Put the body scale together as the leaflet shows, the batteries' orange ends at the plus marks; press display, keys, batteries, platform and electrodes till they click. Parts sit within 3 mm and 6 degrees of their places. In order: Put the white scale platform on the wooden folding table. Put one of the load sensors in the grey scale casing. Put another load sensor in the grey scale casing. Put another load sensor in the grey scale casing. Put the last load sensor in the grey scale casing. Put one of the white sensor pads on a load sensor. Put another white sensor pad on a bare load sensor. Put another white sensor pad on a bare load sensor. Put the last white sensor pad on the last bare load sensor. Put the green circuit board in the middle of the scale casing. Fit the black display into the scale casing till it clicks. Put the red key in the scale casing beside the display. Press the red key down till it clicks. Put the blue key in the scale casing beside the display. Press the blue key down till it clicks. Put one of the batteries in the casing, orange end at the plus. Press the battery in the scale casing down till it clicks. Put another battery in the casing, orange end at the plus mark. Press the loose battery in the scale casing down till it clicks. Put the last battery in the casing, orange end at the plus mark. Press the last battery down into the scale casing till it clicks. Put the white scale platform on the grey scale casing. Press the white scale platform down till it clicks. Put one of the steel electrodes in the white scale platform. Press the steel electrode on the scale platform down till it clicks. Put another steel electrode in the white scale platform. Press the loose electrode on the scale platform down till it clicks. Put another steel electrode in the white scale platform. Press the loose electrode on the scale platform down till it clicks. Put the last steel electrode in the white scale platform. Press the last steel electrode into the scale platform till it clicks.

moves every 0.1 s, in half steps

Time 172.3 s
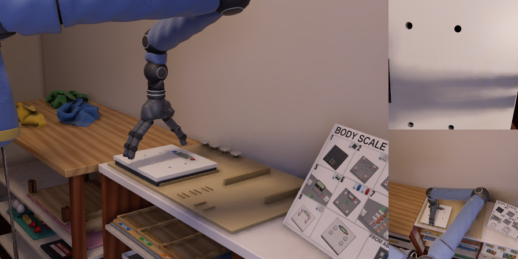C515 R471630653501600501421501439152t500391665i515608666m485608667e518499566

R497490499
hold
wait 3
Ri500499501m500499501
Rt500504504i500495504m500495504
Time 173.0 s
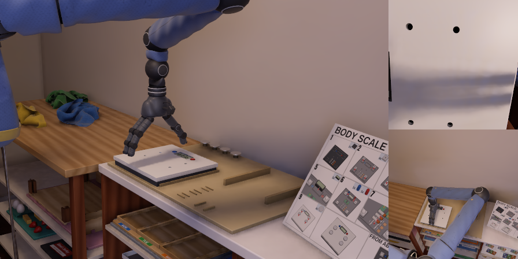C515 R471629653500600500421500439152t500391665i515608666m485608667e518499566

Rt500511508i500489508m500489508
Rt500515510i500485510m500485510
Rt500513508i500487508m500486508
hold
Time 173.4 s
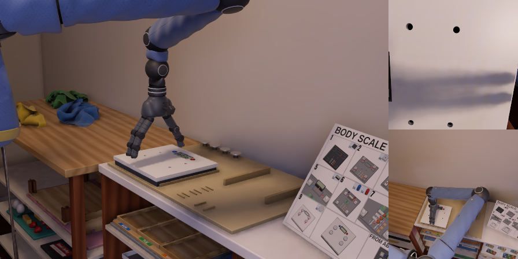C515 R471629653500600500421500439152t500402674i515597674m485597675e518499566

hold
hold
Rt500501500i500499501
R498498501500510500500t500509500i500490501m500491501
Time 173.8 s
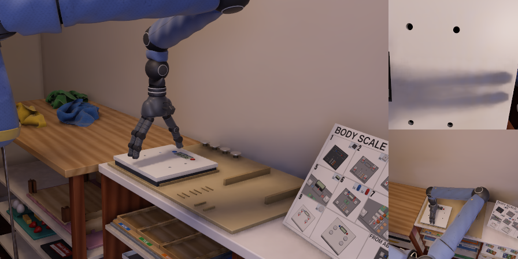C515 R471629653500600500421500439152t500408677i515591678m485591678e518499566

R504500503500530500500t500512500i500487501m500487501
R506504504500550500500t500511500i500489500m500488500
R511506504500568500500t500508499i500490499m500490499e505522491
R511506504500576500500t500507499i500491499m500491499e505522491
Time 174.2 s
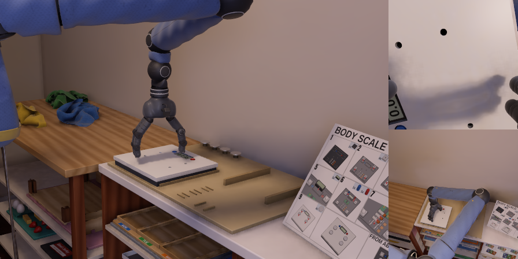C515 R473630653500600500403500476129t500422677i515575678m485574678e519502565

R512504505500580500500t500506500i500496500m500496500e505522491
R511506504500578500500t500502500m500501500
R511506504500578500500t500505502i500493501m500493501
R513506505500580500500t500499500i500497500m500498500
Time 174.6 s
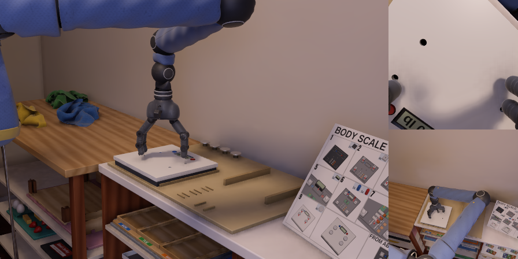C515 R476631654500600500406499534119t500428678i515569679m485569679e519507564

R513506505500580500500t500503500i500497500m500497500e502508495
R509506505500572500500t500516501i500490501m500489501e499484503
R507502505500564500500t500503500i500498500m500498500e499488503
R505508502500546500500t500498499i500503499m500503499e501510497
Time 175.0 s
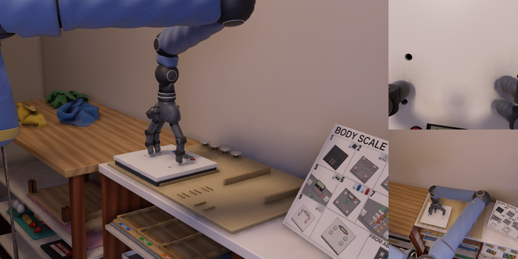C515 R479633655499600500434500575105t500435678i515563679m485563679e519506564

R503518501500524500500m500507499e504522494
R500524500e503524496
R498524501i500502500e502522499
R498524501500500500500e502520499
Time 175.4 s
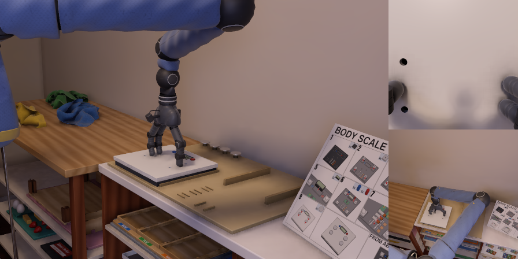C515 R479636655499600501439499579116t500429676i515568678m485568678e519509563

R498522501500500500500e502512499
Ri500502500m500502500e500516500
hold
Ri500503500m500503500
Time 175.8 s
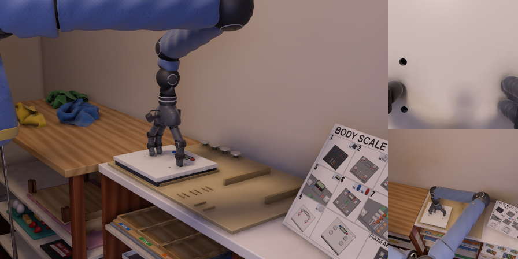C515 R479636655499600501439499579117t500428676i515568678m485568678e519509564

R501508502t500501501
R507484505m500503500
R529472519t500510500i500491500m500491500
R558474536502500499500t500513500i500488500m500488500e500482500
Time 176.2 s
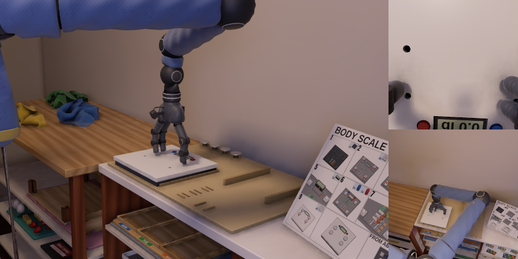C515 R484633658499600501439499579109t500434677i515566678m485566678e519508564

R578488546502500499500i500488500m500488500e495490513
R585494552t500506500i500487500m500487500e495498518
R589496554502500499500t500503500i500487500m500488500e493502526
R590496556504500498500t500503500i500488497m500488497e493502526
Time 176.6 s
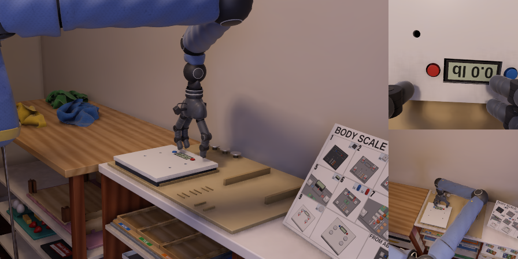C515 R503633669499600501439498579085t500442677i515550678m485550678e518506568

R589498554t500506500i500488490m500488490e491506531
R588496553t500508500i500486483m500487484e489508537
R589494554503500496500t500511496i500488486m500488486e484508545
R588498553t500512490i500496493m500496493e483510548
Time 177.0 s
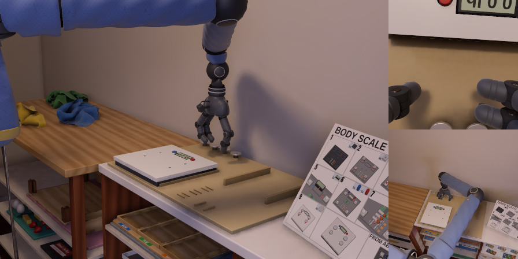C515 R522633680499600503439497579058t500453675i515533662m485534662e516507575

R588500553504500498500t500512485i500497497m500496497e478514555
R585502552t500512486i500498499e474518561
R567512541t500510495i500498499e476526556
R536522524t500511499i500490496m500490496e484528539
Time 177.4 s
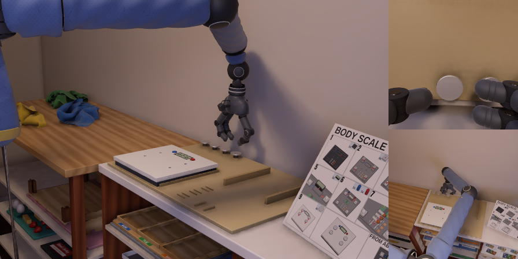C515 R539635690498600504439496579041t500468661i515531660m485532660e511509587

R511528508t500497501i500499500m500499500e491526522
Rt500497497
Rt500499497i500503501m500503501
Rt500501498i500502500m500502500
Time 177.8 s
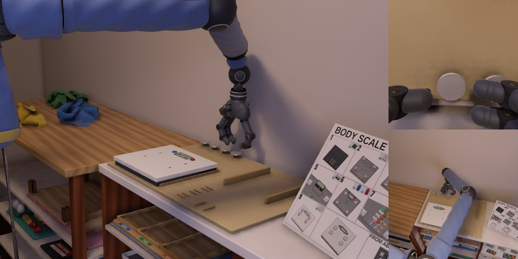C515 R540637690499600504439497579039t500468659i515530660m485530660e510511589

Ri500501500m500501500
R498498501
R498500501
R499510498
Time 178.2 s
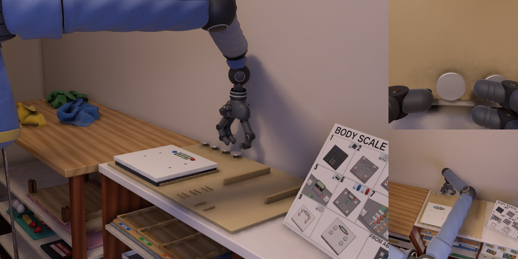C515 R540638690500600504439497579040t500468659i515530660m485531660e510512589

R499520498
R499524498
R498522501
R498518501
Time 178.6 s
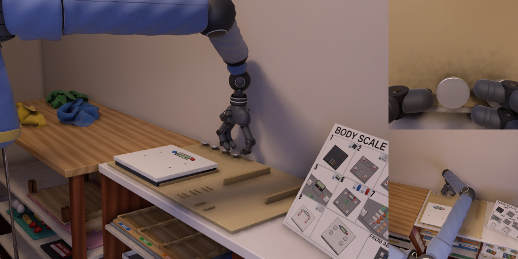C515 R540643690499600504439497579040t500468659i515530660m485531660e510515590

R496512500
R496506500
hold
hold
Rt500505500i500496500m500496500
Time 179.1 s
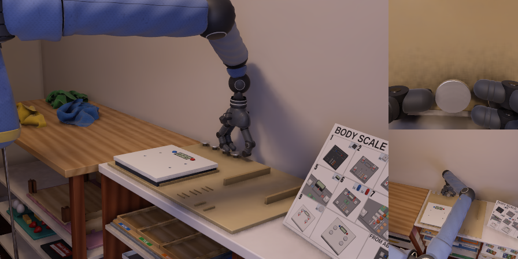C515 R540645690500600504439497579040t500468659i515530660m485531660e510516590

Rt500513500i500488500m500488500
hold
Rt500499500i500488500m500488500
Rt500499498i500499498m500499498
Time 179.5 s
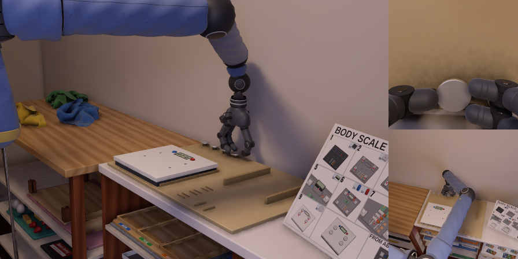C515 R540644690500600504439497579029t500471660i515523662m485523662e510516590

Rt500502497i500498497m500498497
Rt500507496i500499497m500499497
R497498499
Rt500507497i500495498m500495498
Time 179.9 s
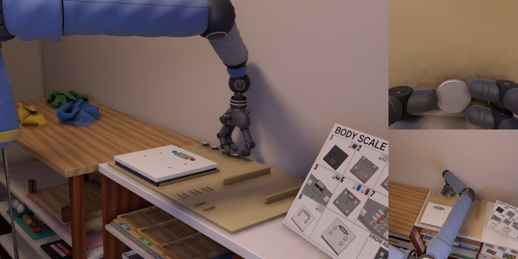C515 R540645690500600504439497579029t500472658i515525660m485524660e510516590

Rt500506498i500494498
hold
hold
R497486499
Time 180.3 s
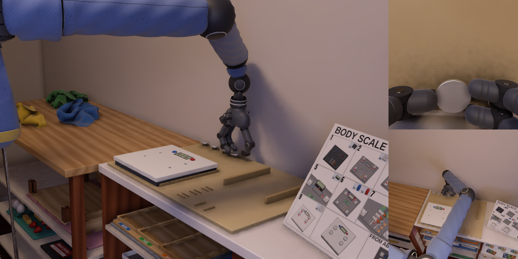C515 R540645690500600504439497579029t500472658i515524660m485524660e510516590

R497470499
R495442498
R489422492
R465428470e516456463
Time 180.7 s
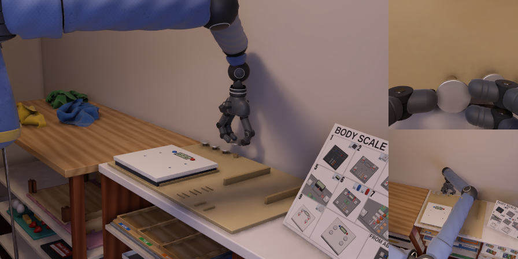C515 R539633689500600504439497579029t500472658i515524660m485524660e511510586

R437452444e526464436
R420476428499500498500e528480426
R416492423e524492430
R411498423
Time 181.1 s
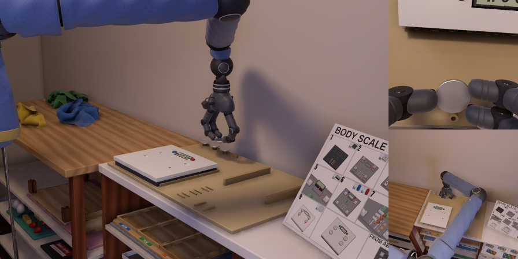C515 R523628674502600504439497579029t500472658i515524660m485524660e517503571

R411498423496500502500
R411498423
R411500423e514504446
R411500423e511500450
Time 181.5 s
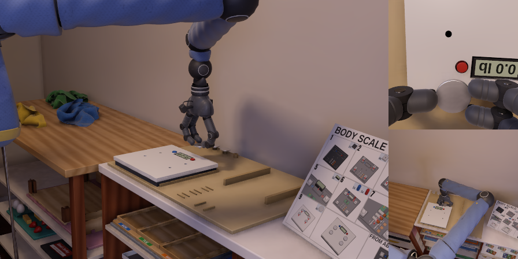C515 R507628660502600504439498579029t500472658i515524660m485524660e521503557

R411500423
R413504422496500502500
R421506430
R443522452e503516483
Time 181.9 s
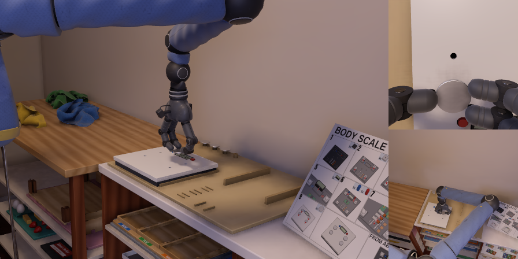C515 R489629644502600503439499579029t500472658i515524660m485524660e522504547

R469534477498498501500
R488526495
R495508498498500501500
hold
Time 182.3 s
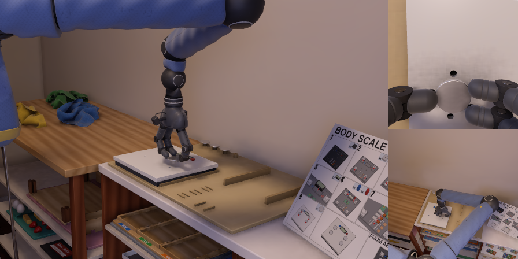C515 R486634641502600502439499579029t500472658i515524660m485524660e523507547

R497496499
R495498498
R488504493501500502500
R480510486504500503500
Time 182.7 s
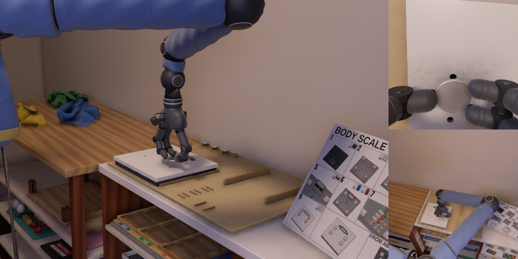C515 R484635639501600503439498579029t500472658i515524660m485524660e523507547

R481514485504500503500
R488514490
R492516497501500502500
R496516500t500504499i500495498m500496498
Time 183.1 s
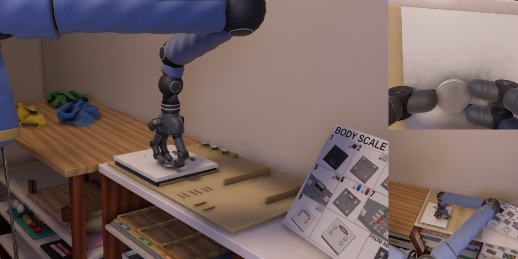C515 R482638638499600504439496579029t500472658i515524660m485524660e523510544

Rt500501500i500498500m500499500
Rt500499500i500501500m500501500
Rt500498500i500503500m500503500
Rt500496500i500504500m500504500
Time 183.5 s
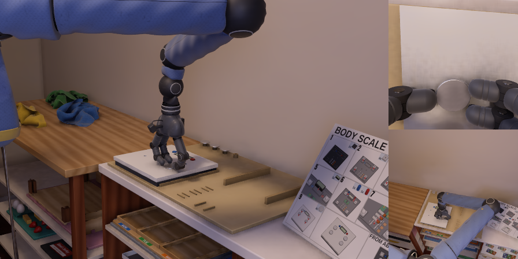C515 R482639638499600504439496579032t500471658i515526660m485525660e523511544

Rt500498500i500504500m500504500
Rm500503500
hold
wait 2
R503488492496500497500
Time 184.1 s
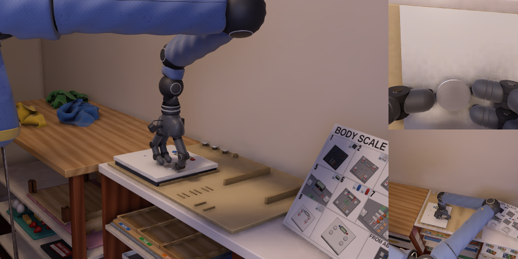C515 R482639638499600504439496579037t500469658i515529660m485529660e523511544

R510480484494500496500
R514484480491500495500
R515496477489500496500e499484507
R508512485492500497500e498500510
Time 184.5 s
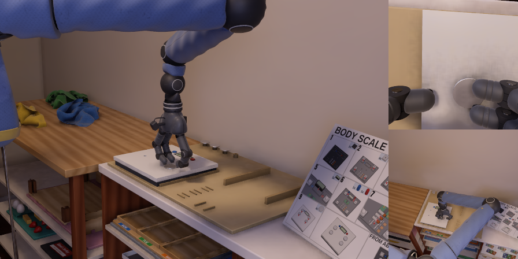C515 R485637634501600499439501579037t500469658i515529660m485529660e523508544

R502524495e499518507
R497530499e500524504
R499528498
R501528497
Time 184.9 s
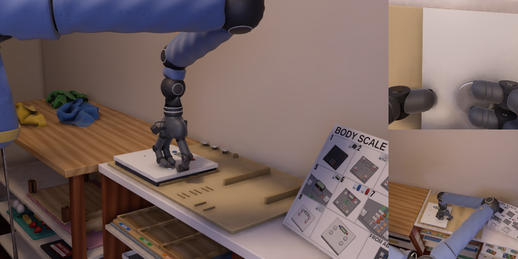C515 R485640633502600498439502579034t500469658i515526657m485527657e523510545

Ri500503504m500503504
Ri500504505m500504505
Ri500505506m500505506
R503518496i500505507m500505507
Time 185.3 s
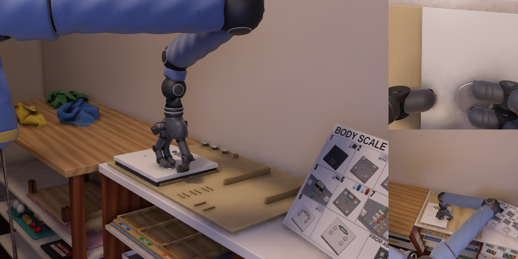C515 R485641633501600499438501579035t500469658i515527656m485527656e523510544

R504496498m500505507
R508472507t500498500i500508507m500508507
R524466540i500508505m500507505
R539468570499500498500i500503500m500502500e492478548
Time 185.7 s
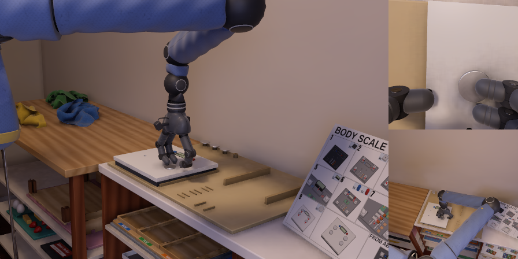C515 R489637636501600498439502579043t500468658i515534664m485534664e523508546

R549480587502500499500i500498497m500498497e490488556
R551490591e490500556
R553496590502500499500i500497498e490508556
R556496591504500500500m500499499e488506557
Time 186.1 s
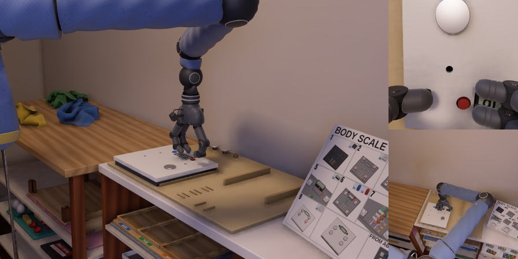C515 R500634655501600499439502579042t500467658i515532661m485532661e520506559

R556498591
R555500589504500498500
R555496589504500498500
R555496589504502498500e477510567
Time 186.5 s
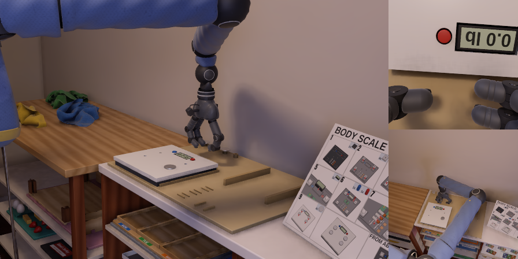C515 R513634674500600500439500579041t500467658i515531661m485531660e516508573

R556498591505502497500e472510574
R555498589505500497500e468516576
R556494591e462514586
R549500583504500500500
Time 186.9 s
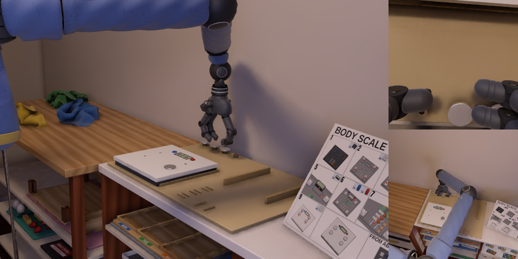C515 R525635693500600502439498579041t500467658i515531661m485531660e509510590

R534508561
R518522531
R507512510
hold
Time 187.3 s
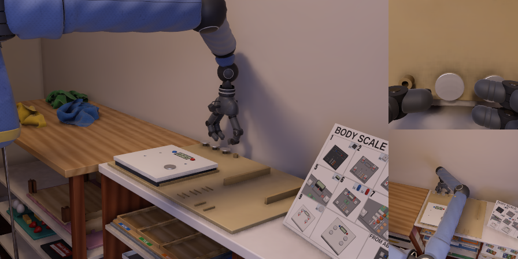C515 R531637702499600504439496579041t500467658i515531661m485531660e505513599

R499498498
hold
R496502502
R497512499
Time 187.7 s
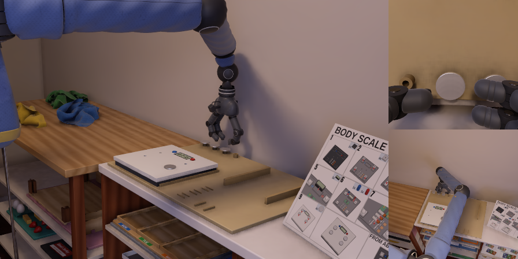C515 R531638702500600504439496579041t500467658i515531661m485531660e505513599

R499522498
R501524497
R499518498
R497516499
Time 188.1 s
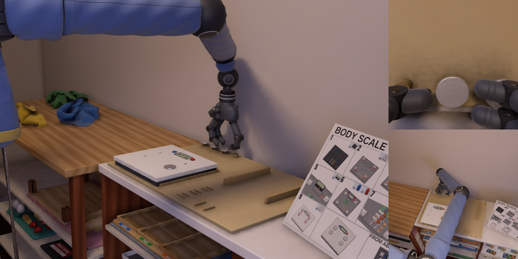C515 R531642702500600504439497579041t500467658i515531661m485531660e504517600

R496514500
R496508500
hold
hold
